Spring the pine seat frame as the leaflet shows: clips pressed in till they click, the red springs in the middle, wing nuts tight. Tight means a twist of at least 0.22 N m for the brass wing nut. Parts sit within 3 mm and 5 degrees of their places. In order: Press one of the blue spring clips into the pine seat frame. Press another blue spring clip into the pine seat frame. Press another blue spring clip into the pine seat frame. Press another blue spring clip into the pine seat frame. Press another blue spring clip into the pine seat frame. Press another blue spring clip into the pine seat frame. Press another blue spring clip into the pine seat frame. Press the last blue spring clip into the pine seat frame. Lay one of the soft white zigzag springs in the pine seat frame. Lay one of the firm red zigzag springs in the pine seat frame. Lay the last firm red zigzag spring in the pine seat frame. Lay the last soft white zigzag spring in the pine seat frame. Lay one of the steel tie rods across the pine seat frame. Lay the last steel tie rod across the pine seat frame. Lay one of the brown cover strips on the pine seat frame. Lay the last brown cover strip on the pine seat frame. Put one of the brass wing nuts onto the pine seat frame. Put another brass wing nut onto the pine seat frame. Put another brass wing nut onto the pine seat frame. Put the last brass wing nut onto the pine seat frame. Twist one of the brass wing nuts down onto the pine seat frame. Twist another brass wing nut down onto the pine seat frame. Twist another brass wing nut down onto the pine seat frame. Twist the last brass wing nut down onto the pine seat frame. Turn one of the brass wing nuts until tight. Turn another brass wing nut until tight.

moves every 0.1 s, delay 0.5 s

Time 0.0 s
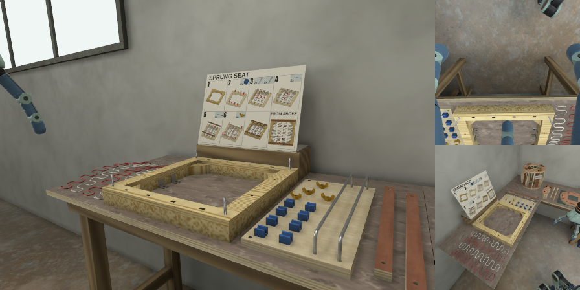C511 R409512351500600500459500591143t500418647i571541647m429541647e327424336

hold
B502499502
B508496506
B516492513
B525487519
B533483525
B539481530
B545478535
B551476540
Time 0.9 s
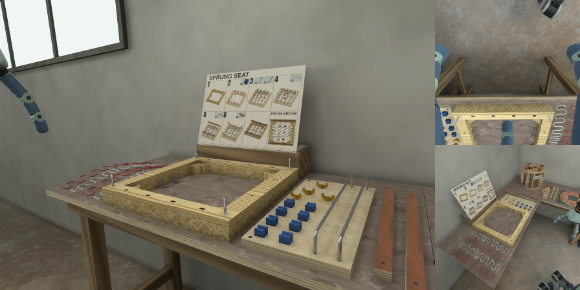C511 R412511352500600500457500590143t500418647i571541647m429541647e331424336

B556474543
B558472545
B560471547
B561471548
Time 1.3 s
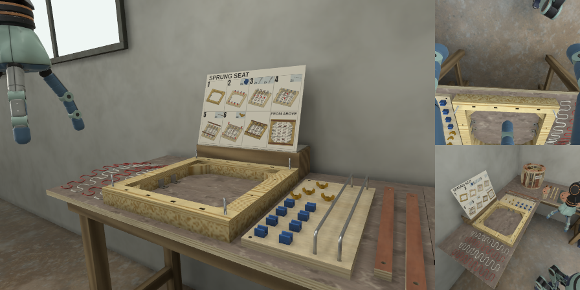C511 R429511360500600500449500586143t500418647i571541647m429541647e349424336

B561472547
B560472547
B558473545
B555474543
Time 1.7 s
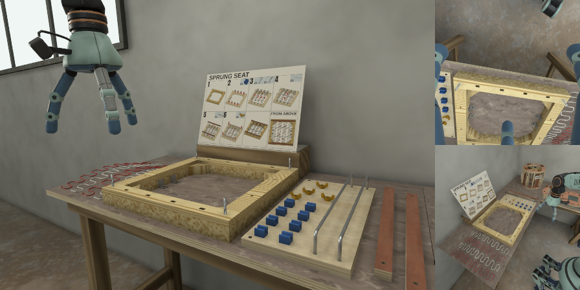C511 R453511374500600500437500578143t500418647i571541647m429541647e377424340

B550476539
B544479534
B538481530
B532484525
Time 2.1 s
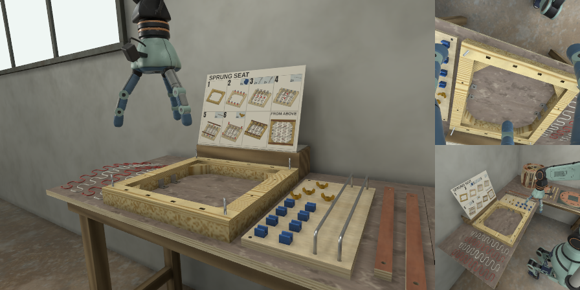C511 R475512393500600500427500568143t500418647i571541647m429541647e405424348

B524488519
B516492513
B508496507
hold
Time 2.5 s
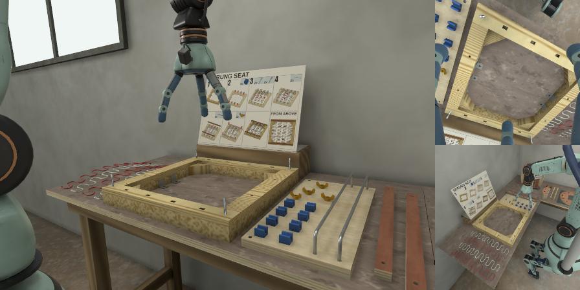C511 R490512409500600500420500560143t500418647i571541647m429541647e425424356

hold
hold
hold
R501501500500501500500t500501500i499500500m501500500
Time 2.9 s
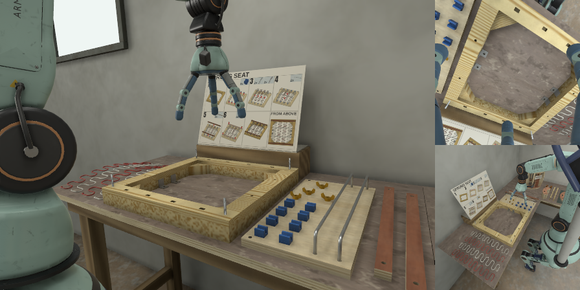C511 R496512416500600500417500556143t500418647i571541647m429541647e433424361

R503502499501505500500t500512500i490494500m510494500
R506504499501509500500
R508505499501510500500t500511499i491495499m509495499
R510506498501510500500t500507499i491495499m509495499
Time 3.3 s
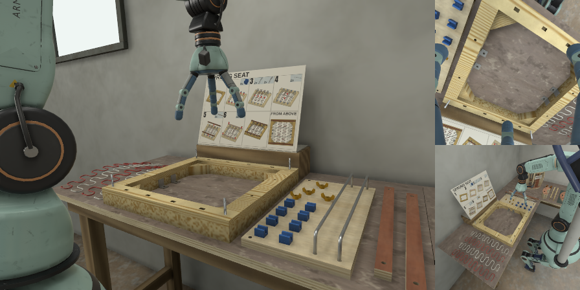C511 R495512416500600500417500556143t500418647i571541647m429541647e433424360

R512508497502511501500t500506500i490495500m510495500
R514510497502511501500t500505500i490494500m510494500
R516511497501511500500t500506500i489494500m511494500
R517512497501510500500t500507500i490494500m510494500
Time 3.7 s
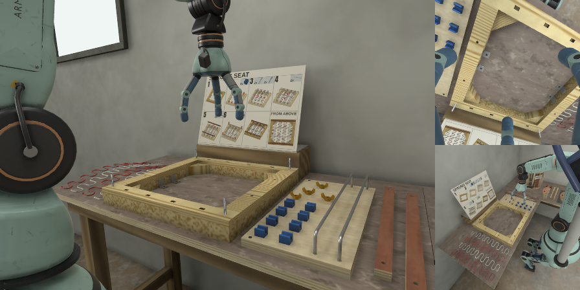C511 R498513416500600501424499565124t500430647i561535647m439535647e434424361

R519513496502510500500t500508500i490494500m510494500
R519513496502511500500t500508500i490494500m510494500
R519512496501511499500t500508500i490494500m510494500
R519513496501511499500t500509500i490494500m510494500
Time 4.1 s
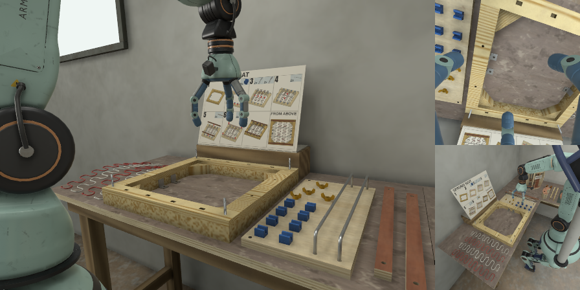C511 R504517414499600504436497577102t500437647i549529647m451529647e437425365

R519513496501511500500t500509500i490494500m510494500
R519513497501511500500t500512500i490494500m510494500
R520512497502510500500t500512500i489494500m511494500
R519513496502510500500t500512500i494497500m506497500
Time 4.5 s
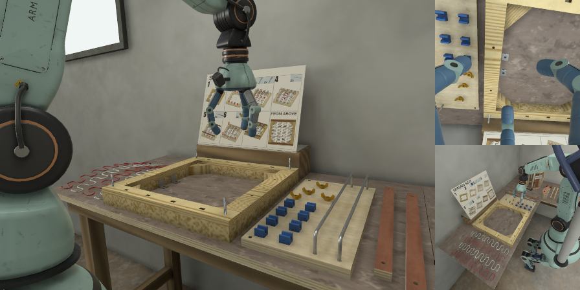C511 R512523413500600506449495586078t500447646i538522647m462522647e443427368

R519513496501511500500t500512500i495497500m505497500
R519512496501511500500t500512500i497498500m503498500
R519513496502511500500t500502499i495497498m505497498
R519513496502511500500t500510496i483490493m517490493
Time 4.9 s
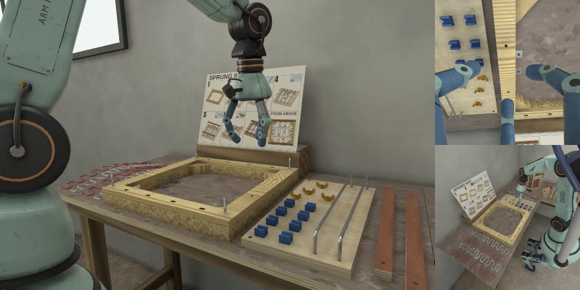C511 R521528411500600508464492593051t500460647i526515647m474515647e450429371

R519513496501511500500t500504499i495497498m505497498
R519513497501510499500t500514496i487492494m513492494
R519513497501510499500t500499503i509505504m491505504
R519512496501511500500
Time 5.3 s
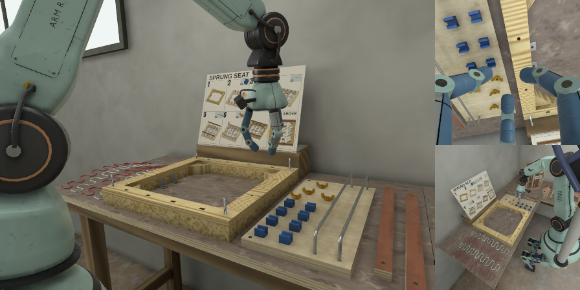C511 R529534409501599510480490598034t500473646i521512646m479512646e457432373

R519512496502511500500t500494503
R518513496502511500500
R518514497501511500500
R517515497501510500500
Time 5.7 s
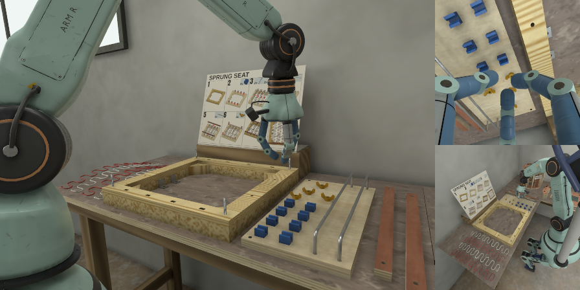C511 R538540408503599512496489599011t500482644i510506642m490506642e464435375

R515517497502510500500
R512519497502511500500
R508518499501511499500
R504517500501511499500
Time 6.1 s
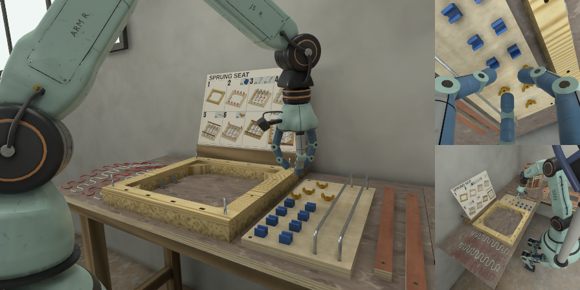C511 R546546406505599513513486598031t500476647i520512647m480511647e472439376

R502515500502511500500
R501513499502510500500
R500511499501510500500
R499510500501511500500
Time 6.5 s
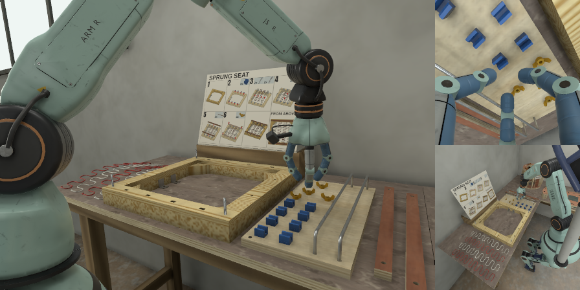C511 R552554405507599514529484594031t500476647i520512647m480512647e478443377

R499508501502511500500
R499507500502510500500
R500504500501506500500
hold
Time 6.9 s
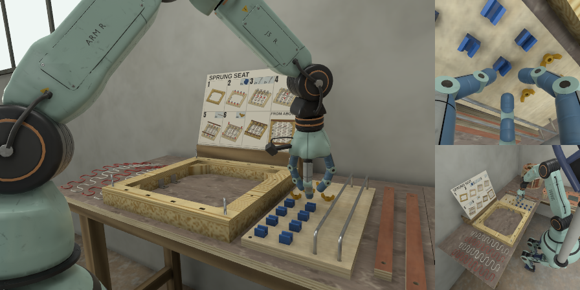C511 R552560405509598515544482588031t500476647i520512647m480512647e480445378

hold
hold
R501505499
R501510499
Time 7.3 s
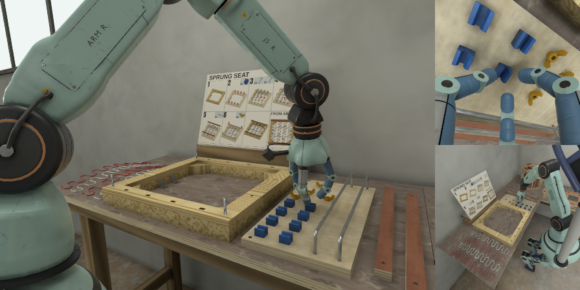C511 R552562405511598516556480581031t500476647i520512647m480512647e480446378

R501511499499500501500
R500510500
R500506500
hold
hold
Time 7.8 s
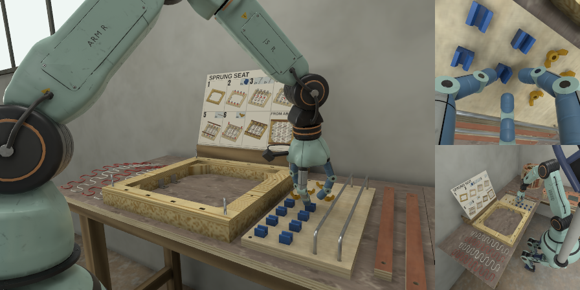C511 R552564405511598516556480581031t500476647i520512647m480512647e481447379

Rt500505500i495497500m505497500
hold
Rt500505500
Rt500504499i495497498m505497498
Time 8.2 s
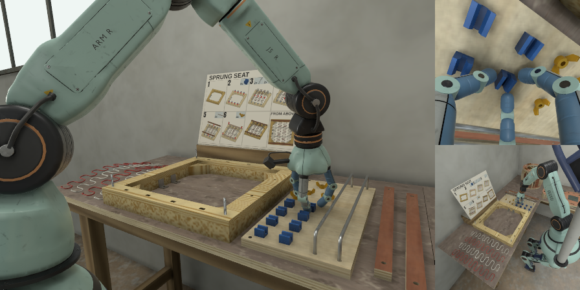C511 R552567405510598515556482581031t500476647i520512647m480512647e483448379

Rt500509496i488494494m512494494
Rt500513493i483491490m517491490
Rt500511495i485492492m515492492
Rt500510495i485492492
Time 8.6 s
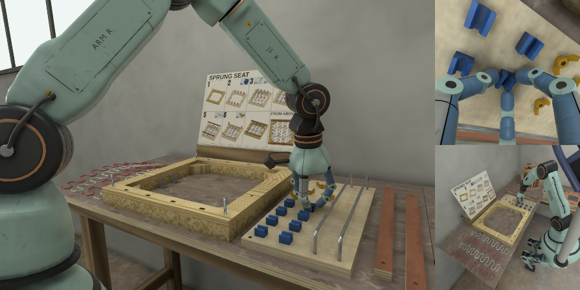C511 R552567405510598515556482581024t500480647i517510647m483510647e483448379

Rt500511494i483491490m517491490
Rt500512494i482491490m518491490
hold
R500499500i482491490m518491490
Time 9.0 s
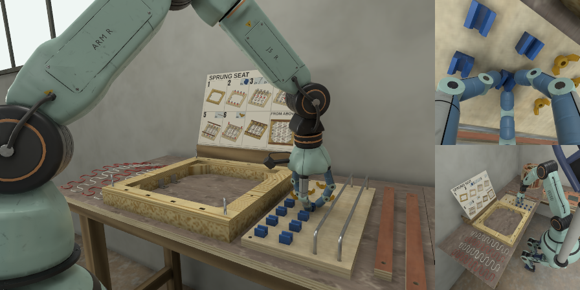C511 R552567405510598515556482581020t500483646i516509646m484509646e483448379

R500489500
R500477501
R499467506
R498462515
R496472531
R495485546500500500500
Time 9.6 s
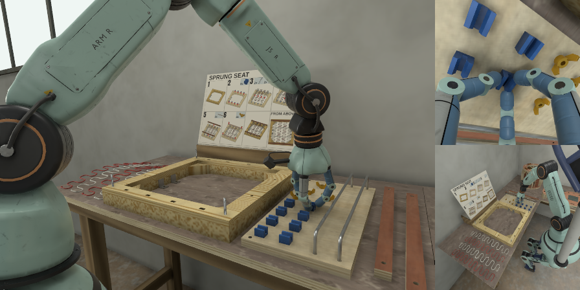C511 R553565405510598515556482581019t500483645i516508646m484508646e482447379

R494494553
R493498554
R493500554
R494500553
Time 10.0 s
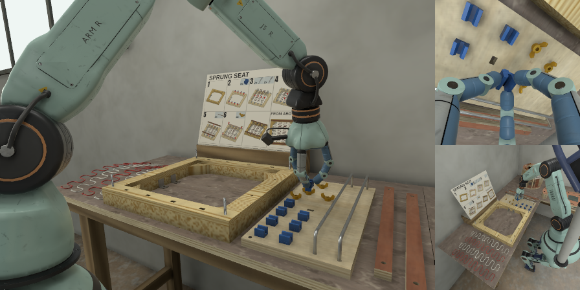C511 R551551412511598515556481581019t500483645i516508646m484508646e476443379

R494501553
R493501554i481492490m519492490
R493500553
R494501552
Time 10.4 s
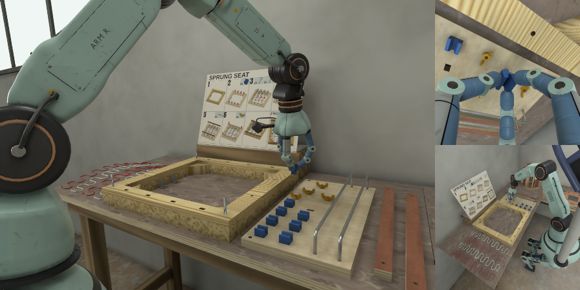C511 R549550436511598515556482581019t500483645i516508646m484508646e476447388

R494504548501500499500
R495507540
R497512524
R499515509
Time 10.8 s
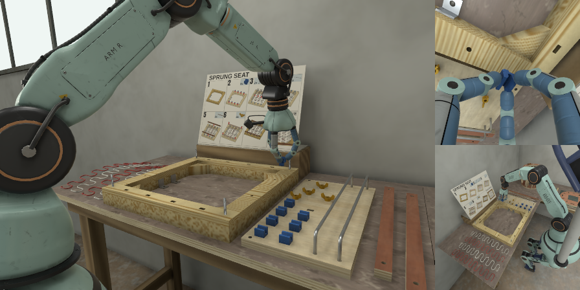C511 R546550459510598515556482581019t500483645i516509646m484509646e478455399

R500510502
hold
hold
hold
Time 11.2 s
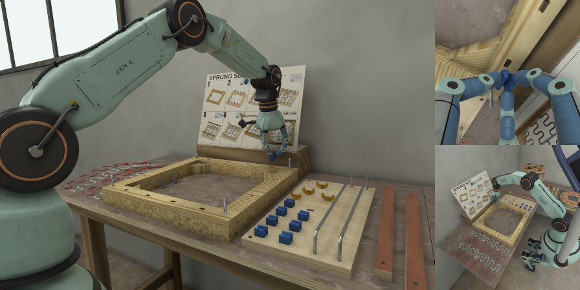C511 R544553476511598515556482581019t500483645i516509646m484509646e479465408

R500502499
R500504499499501501500
R500504500
R500503501
R500503500
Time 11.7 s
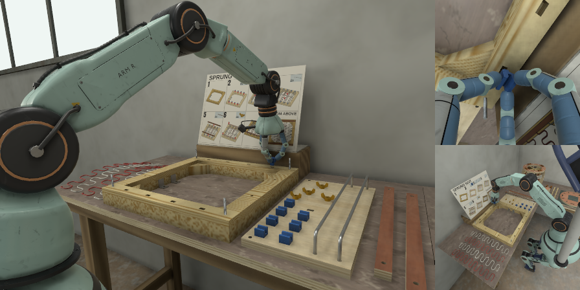C511 R544556477511598515556481581019t500483645i516509646m484509646e479466408

R500503500t500511495i480493490m520493490
R500502500
R500501500
hold
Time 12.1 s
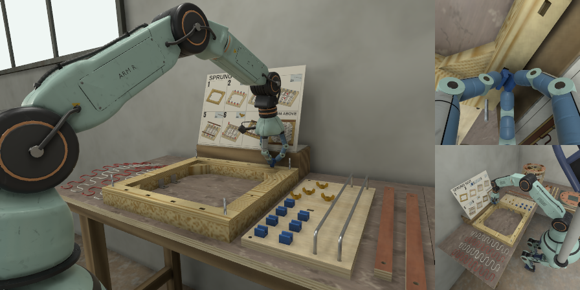C511 R544557477510598514557482581019t500483645i516509646m484509646e480467409

hold
R500503500t500517490i472487481m528487481
R500506500t500522487i467484475m533484475
R500507500i466484474m534483474
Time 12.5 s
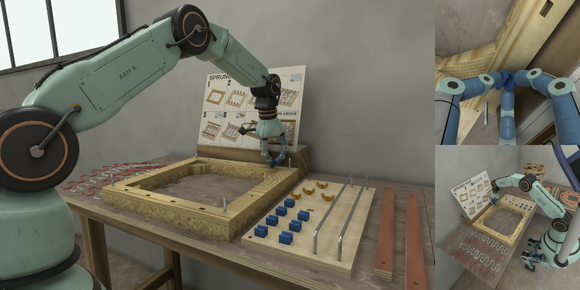C511 R544558477510598514557482581019t500484645i516509646m484509646e480468409

R500506500
R499508499m533484475
R500511499m534486475
R501513501t500515492i466489476
R500516500t500517489i469486477m530487477
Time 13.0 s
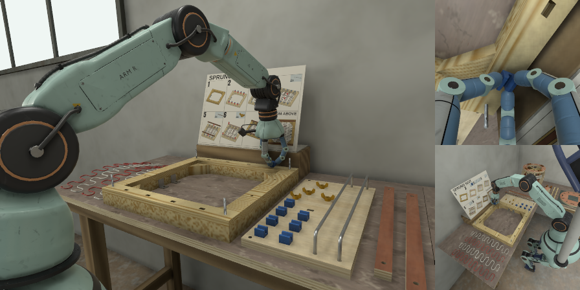C511 R544560476510598514557482581018t500485644i515509646m485509646e480468409

R500517501
R501516501498500501500
hold
hold
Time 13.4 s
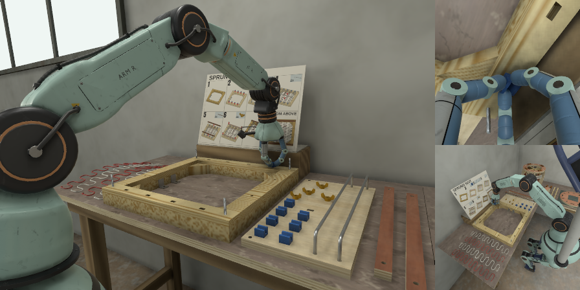C511 R544561476511598515556481580012t500490642i515505644m486504644e480468409

R501513501t500509495i483493491m517493491
R501511501t500501500i499500500m501500500
R501509502t500498500i502501500m498501500
R501507502t500496500i503502500m497502500
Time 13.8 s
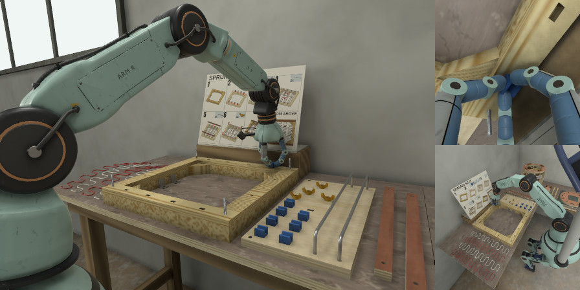C511 R543561476511598515556481581012t500490642i515504644m485504644e480468409

R501503501t500491502i505505501m495505501
R501500501t500487505i507508503m494508503
R501496501t500484506i508510503m494509503
R500495500t500483506i504506502m497505502
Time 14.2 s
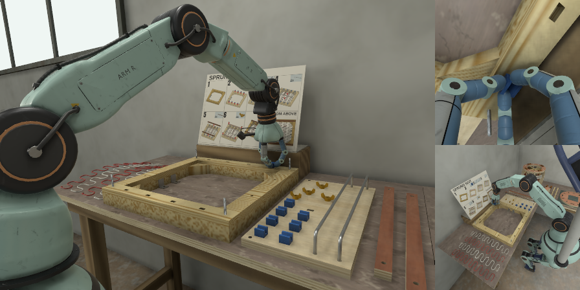C511 R543561476511598515556482581014t500489642i516504644m484504644e480468409

R500497499t500484505i501502501
Rt500496501
Rt500504499
Ri499500500
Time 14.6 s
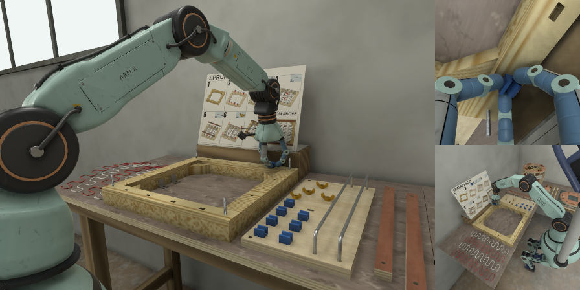C511 R544561476511598514556482581027t500483642i521509645m479510645e480468409

R500498501
R500490500t500502500
R500481498
R499477486
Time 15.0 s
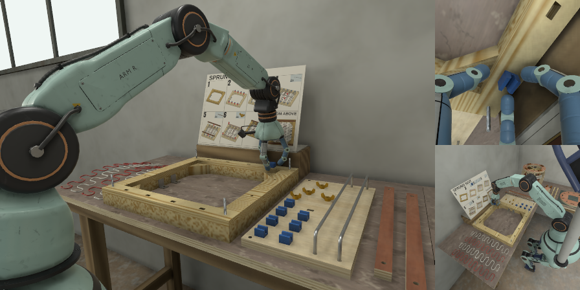C511 R544560476511598514556482581042t500468648i524513647m477513647e480468409

R499478473
R499486461
R499495453t500501500
R499499450500500500500t500507498i492495497m509495497
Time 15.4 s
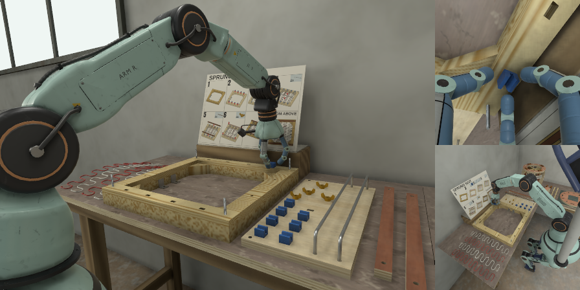C511 R544557476511598514556482581038t500473647i523513647m477513647e479466408

R499500450t500503500i497499500m503499500
R499500450t500509496i489494495m511494495
R499500450t500499501i502501501m499501501
R499500450t500498501m498501501
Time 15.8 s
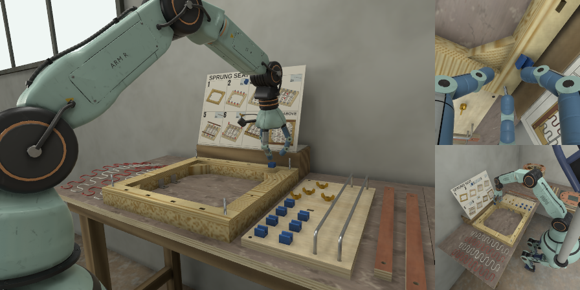C511 R543549462511598514556482581038t500474647i523513647m477513647e476454398

R498500450m495503503
R498504452500499500500
R499509455
R500519469
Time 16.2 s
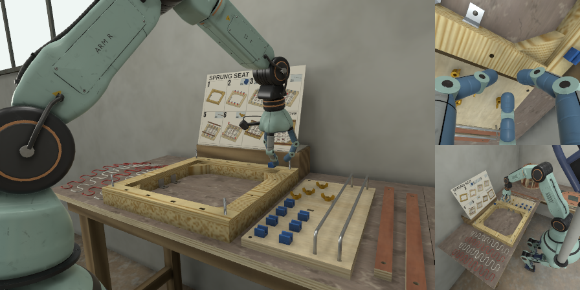C511 R543549440511598515556481580022t500480645i516509644m484509644e472444388

R500527485
R500526495
R500519499
R500510500
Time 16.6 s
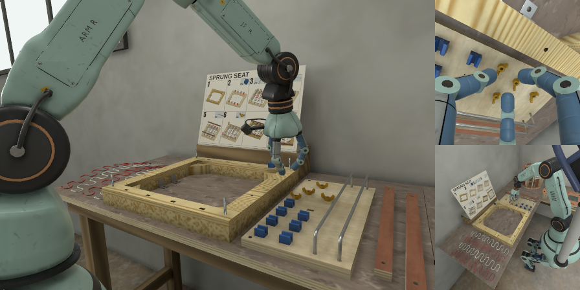C511 R542551418511598516556481581031t500477647i520512646m480512647e469439379

hold
hold
hold
R500506500
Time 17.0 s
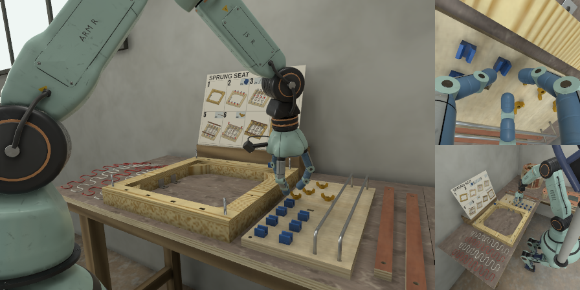C511 R542561412511598515556481581031t500477647i520512646m480512647e474442380

R500512501
R500513501
R500510501501500501500
R500506500
R500502500500500500500
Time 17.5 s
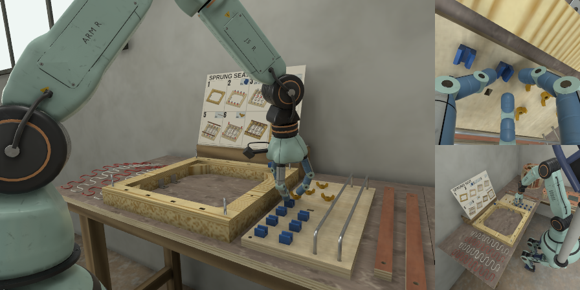C511 R542562412511598515556481581031t500477647i520512646m480512647e475443381

hold
R500500500t500505500i497498500m504497500
hold
Rt500505500i496498501m504497500
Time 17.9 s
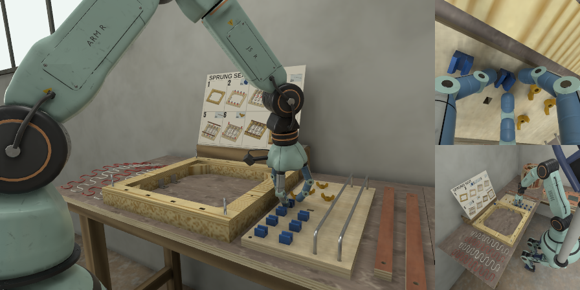C511 R542567412510598516556481581031t500477647i520512646m480512647e477445382

Ri496498501
Rt500505498i494497498m507496497
Rt500508496i490494494m512493494
Ri491495494m511494494
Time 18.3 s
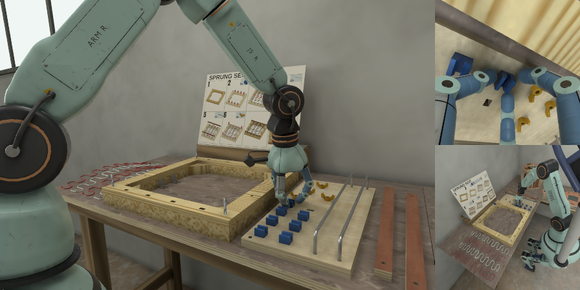C511 R542568412510598516556481581028t500479647i519511646m481511647e477445382

Rt500506498i493496496m509496496
Rt500506497i492496496m510496495
Rt500508496i489494494m512494493
Rt500509495m513494493
